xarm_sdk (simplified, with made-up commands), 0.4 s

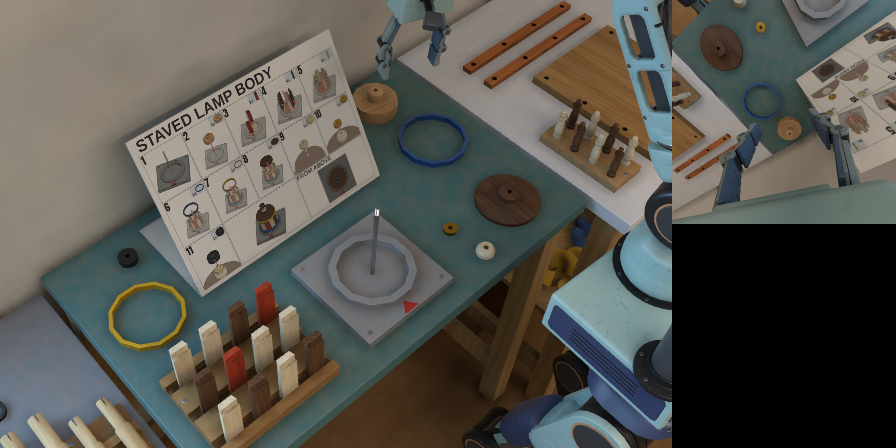R 572 18 1050, 9 -2 -100, 27 96 0, 83. Base. Camera -230 828 2028, 48 -39 -78, -62 -78 1
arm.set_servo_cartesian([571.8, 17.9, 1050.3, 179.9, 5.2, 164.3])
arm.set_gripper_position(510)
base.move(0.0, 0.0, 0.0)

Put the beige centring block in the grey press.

arm.set_servo_cartesian([650.2, -11.5, 960.2, 179.8, 9.6, 156.0])
arm.set_gripper_position(341)
